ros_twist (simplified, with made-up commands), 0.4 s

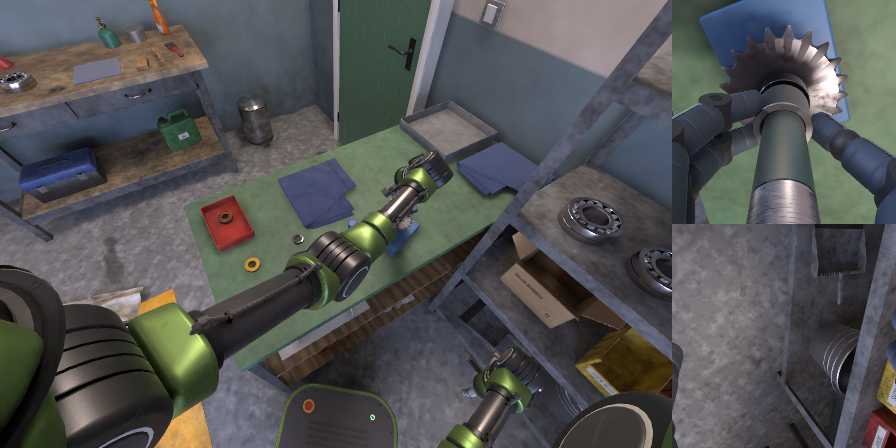R 288 -399 722, 32 -27 -91, 68 -60 42, 126, tips 0 -75 146, 12 74 147, -12 74 147. L 691 -108 955, 0 0 -100, 85 52 0, 26, tips 0 23 144, 12 -20 146, -12 -21 146. Base. Camera 107 9 1642, 58 9 -81, 15 -99 0

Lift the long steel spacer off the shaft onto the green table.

right_twist: {linear: {x: 0.000, y: 0.000, z: 0.000}, angular: {x: 0.00, y: 0.00, z: 0.00}}
right_gripper: {position: 0.126}
right_thumb: {thumb_x: 0.000, thumb_y: 0.000, thumb_z: 0.000}
right_index: {index_x: 0.000, index_y: 0.000, index_z: 0.000}
right_middle: {middle_x: 0.000, middle_y: 0.000, middle_z: 0.000}
left_twist: {linear: {x: -0.001, y: -0.001, z: 0.149}, angular: {x: 0.00, y: 0.00, z: 0.00}}
left_gripper: {position: 0.012}
left_thumb: {thumb_x: 0.000, thumb_y: 0.000, thumb_z: 0.000}
left_index: {index_x: 0.000, index_y: 0.000, index_z: 0.000}
left_middle: {middle_x: 0.000, middle_y: 0.000, middle_z: 0.000}
cmd_vel: {linear: {x: 0.000, y: 0.000}, angular: {z: 0.000}}
